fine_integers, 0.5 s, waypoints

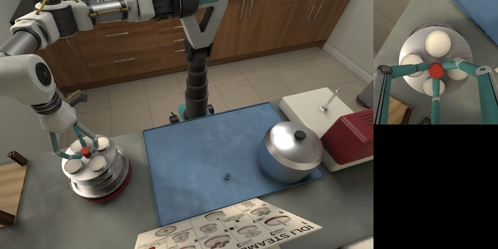R 501 -612 189, 0 0 -100, 100 8 0, 27, tips 0 -19 199, 18 10 200, -17 11 199. Base. Camera 922 -424 734, -58 22 -79, 36 93 -1
50061,-61155,18894,-21342,-23030,-41,2698,0,-1900,19888,1775,1020,19963,-1708,1080,19925,0,0,0

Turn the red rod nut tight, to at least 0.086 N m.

50061,-61133,19046,-17550,-26010,-48,2829,0,-2016,19901,1884,1081,19970,-1837,1120,19933,7,7,-1
